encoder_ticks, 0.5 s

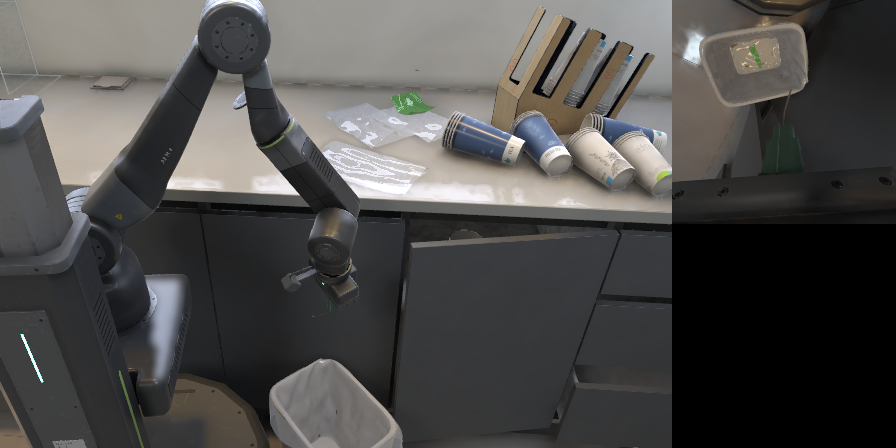R joints 85 47 99 27 34 -46, 91 -428 629, 25 -4 -97, 85 48 21, 0. Torso joints 276. Camera -759 -367 1422, 82 -6 -57, -7 -100 1
3021,2578,3176,2352,2432,1522,0,276

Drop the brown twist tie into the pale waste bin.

3045,2782,3107,2503,2332,1329,0,276
